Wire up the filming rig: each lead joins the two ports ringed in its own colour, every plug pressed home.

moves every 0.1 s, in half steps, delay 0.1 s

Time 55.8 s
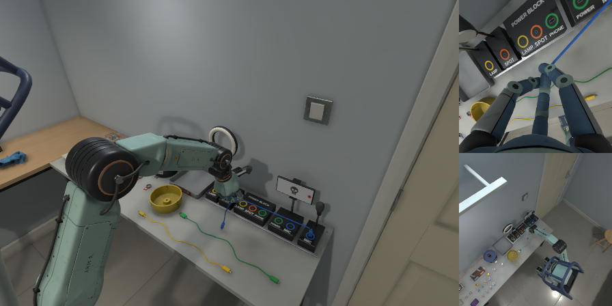C533 R497664426520594528491530405017t500509641i521502653m517510640e433569347

hold
R482496502
R485510492498498500500
R490526481496498500500
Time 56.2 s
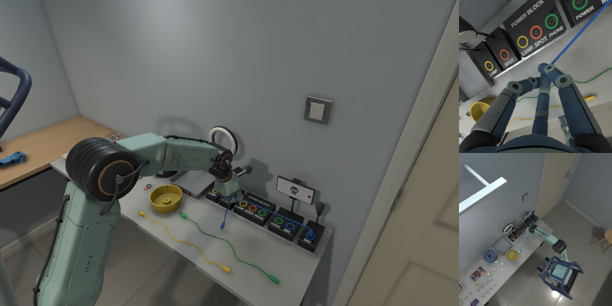C533 R498664426520594528491530405016t500509641i521501652m517509640e433569347

R503540474494498501500
R515548472494498501500m498484496
R527552475494498503500
R535554476492498503500i474500487
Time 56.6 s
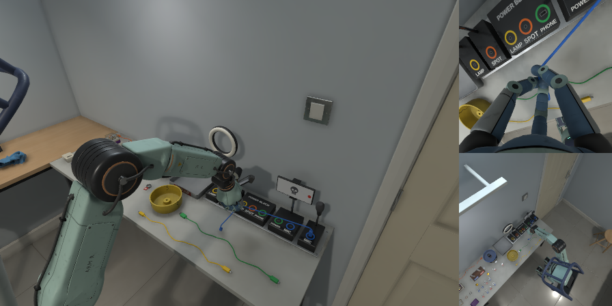C533 R500674420518595524492526404009t500508642i506489645m516507639e438572349

R539556476492498503500
R541558477494498503500
R539558478494498503500
R534554482494498503500
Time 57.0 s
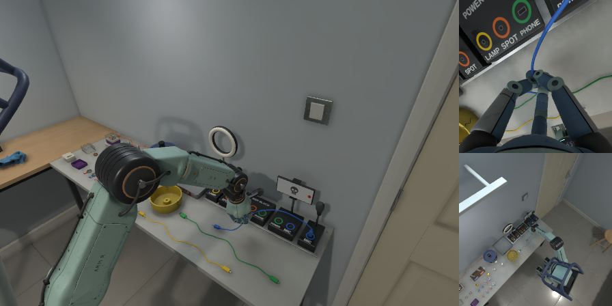C533 R507684415514597520492521403008t500508642i503489644m516507639e444577353

R526544485
R517530490498500500500t500504497i483500491m499487497
R507514495t500495500i492506496m490492501
Rt500478504i508515501m475501506
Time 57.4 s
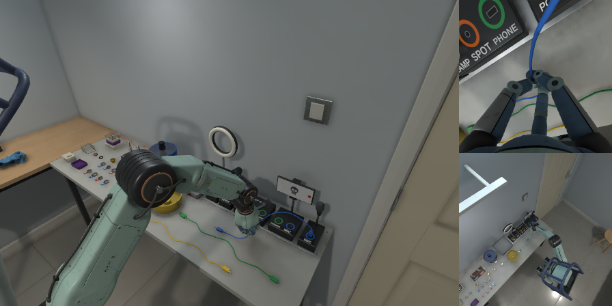C533 R513694412512598517493518402009t500508642i503489644m516507639e451582356

Rt500472505i518521503m466507508
Rt500468506i520526505m461510510
Rt500472503i511519502m461512509
Rt500492500i504508500m485503502
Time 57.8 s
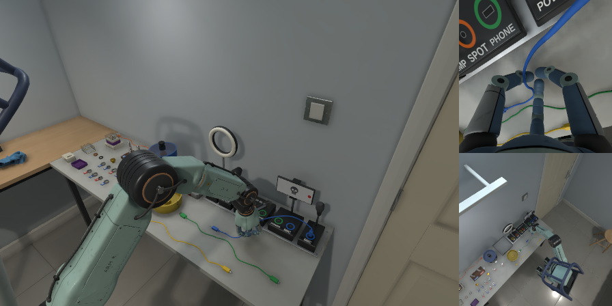C533 R513695412513598517493518402017t500483646i517504646m491510645e451583356

Rt500501500i500503500m498498500
Rt500504501m504497500
Rm504498500
hold
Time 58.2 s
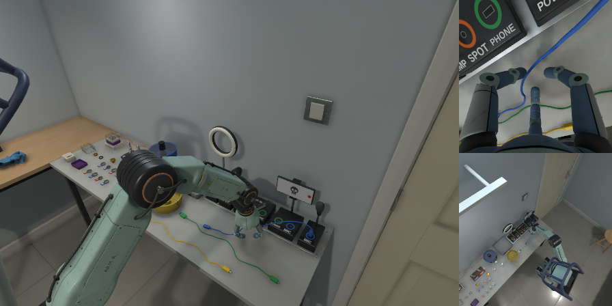C533 R513695412513598517493518402034t500475646i521512646m478513647e451583356

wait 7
R500498500
R500488498
R498476498
R496460496
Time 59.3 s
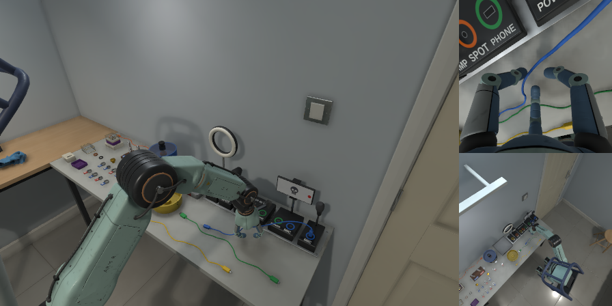C533 R513694412513598517493518402032t500476647i521512646m479512647e450582355

R495444493
R495432491
R493426489
R493432491
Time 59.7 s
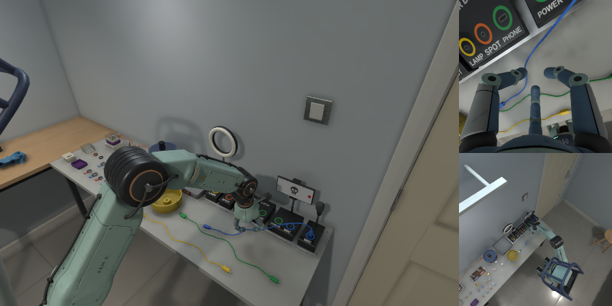C533 R512680410513598517493518402032t500476647i521512646m479512647e445576350

R495448493
R498472496
hold
hold
